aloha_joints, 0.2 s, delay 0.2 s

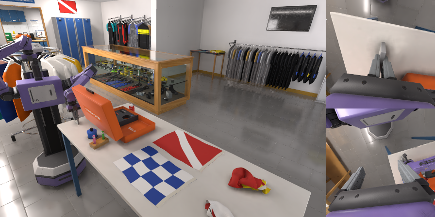R joints 157 18 84 79 90 151 -171, 291 -34 442, 0 0 -100, 0 100 0, 94. L joints 134 38 45 116 -54 -72 90, 477 167 45, 17 2 -99, -12 99 0, 11. Torso joints 634. Base. Camera 2011 -106 776, -72 56 -41, 61 79 2
[2.342, 0.671, 0.777, 2.030, -0.948, -1.249, 1.563, 0.12, 2.740, 0.319, 1.459, 1.377, 1.566, 2.639, -2.992, 1.00, 0.634, 0.000, 0.000, 0.000]

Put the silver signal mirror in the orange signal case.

[2.394, 0.686, 0.784, 2.034, -0.887, -1.294, 1.551, 0.00, 2.740, 0.320, 1.460, 1.378, 1.566, 2.639, -2.991, 1.00, 0.634, 0.000, 0.000, 0.000]
